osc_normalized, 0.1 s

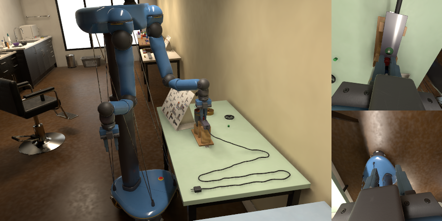R 132 -520 188, 0 0 -100, -82 -58 0, 40. L 484 22 170, 0 0 -100, -87 -50 0, 13. Base. Camera 857 -1460 886, -36 84 -40, 93 38 -5

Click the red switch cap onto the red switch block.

[0.000, 0.000, 0.000, 0.000, 0.000, 0.000, 0.15, 0.000, 0.000, -0.012, 0.000, 0.000, 0.000, 1.00, 0.000, 0.000, 0.000]
